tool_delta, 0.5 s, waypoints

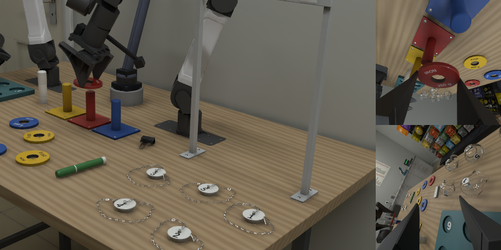R -638 401 1590, 5 26 -96, -72 68 14, 75. L -236 386 1361, -46 87 15, -32 -1 -95, 74. Camera 513, 1 34 94, 100 -4 0

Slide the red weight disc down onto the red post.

L502473510503500507494
